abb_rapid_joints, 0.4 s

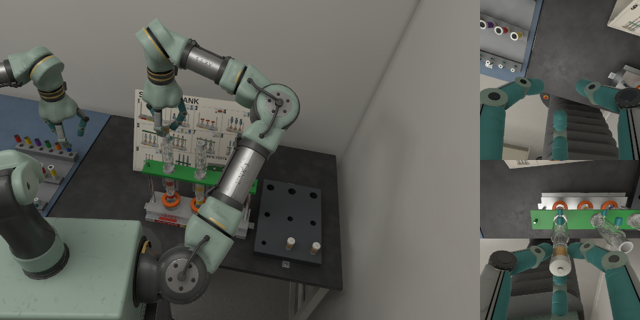R joints 122 31 -89 100 -105 127 -23, 431 -134 394, 0 0 -100, -64 -76 0, 22, tips 0 -19 147, 17 10 147, -17 10 147. L joints 112 34 -100 99 -107 109 -22, 497 159 269, 0 -1 -100, 64 -77 0, 44, tips 0 30 147, 26 -15 147, -26 -15 147. Torso joints 342. Base. Camera -226 -254 1008, 67 -9 -74, -2 -99 10
T_ROB_R: MoveAbsJ [122.0,31.5,-89.1,100.1,-105.0,127.3,-23.1], vmax, fine, tool0;
T_ROB_R: g_MoveTo 21.9;
T_ROB_R: Set_thumb [0.0,-18.6,147.0];
T_ROB_R: Set_index [16.6,9.5,146.8];
T_ROB_R: Set_middle [-16.7,9.5,146.9];
T_ROB_L: MoveAbsJ [111.5,33.8,-99.7,98.5,-107.2,108.8,-22.0], vmax, fine, tool0;
T_ROB_L: g_MoveTo 43.7;
T_ROB_L: Set_thumb [0.0,29.9,146.6];
T_ROB_L: Set_index [26.1,-14.7,146.6];
T_ROB_L: Set_middle [-25.7,-14.7,146.6];
Set_torso [342.4];
Set_base [0.0,0.0,0.0];

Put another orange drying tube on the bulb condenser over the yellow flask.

T_ROB_R: MoveAbsJ [126.9,30.3,-90.6,95.1,-103.9,131.2,-28.7], vmax, fine, tool0;
T_ROB_R: g_MoveTo 37.0;
T_ROB_R: Set_thumb [0.0,-26.6,147.0];
T_ROB_R: Set_index [23.6,13.5,146.8];
T_ROB_R: Set_middle [-22.7,13.5,146.9];
T_ROB_L: g_MoveTo 44.3;
T_ROB_L: Set_thumb [0.0,30.0,146.6];
T_ROB_L: Set_index [25.9,-14.8,146.7];
T_ROB_L: Set_middle [-25.9,-15.0,146.8];
Set_base [-0.1,0.1,0.0];
